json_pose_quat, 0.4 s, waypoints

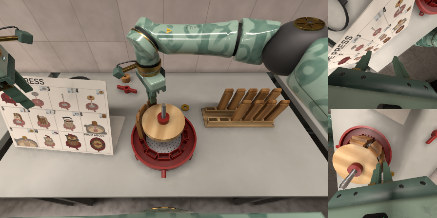R 464 36 1054, 0 0 -100, 87 49 0, 7. L 403 373 1139, 0 -1 -100, -85 -52 1, 61. Base. Head -1 52. Camera 120 -1 1433, 62 -1 -79, -1 -100 0
{"right": {"position": [0.464, 0.036, 1.054], "rotation": [0.002, 0.504, 0.864, 0.002], "gripper": 0.007}, "left": {"position": [0.403, 0.373, 1.139], "rotation": [0.004, 0.872, -0.489, 0.001], "gripper": 0.061}, "base": [0.000, 0.000, 0.000], "head": [-0.014, 0.906]}

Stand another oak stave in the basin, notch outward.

{"right": {"position": [0.464, 0.036, 1.050], "rotation": [0.004, 0.503, 0.865, 0.003], "gripper": 0.024}, "left": {"position": [0.404, 0.374, 1.139]}}
